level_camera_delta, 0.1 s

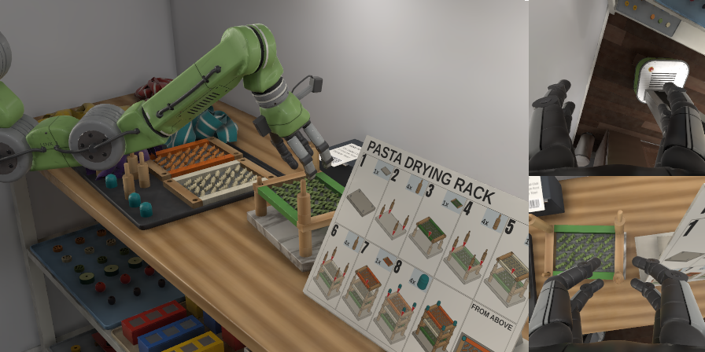R 50 597 1388, 38 90 20, 47 0 -88, 43, tips 18 -30 146, 18 30 147, -18 29 146, -18 -29 147. L -945 735 1897, 0 100 0, 81 0 -58, 126, tips 18 74 147, 18 -74 147, -18 -74 147, -18 74 147. Base. Camera 803, -2 41 91, 100 5 0

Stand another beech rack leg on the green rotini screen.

R487478532502500498499t500499500i500499499m500500500r500500500 L500500500500500500500 B500500500
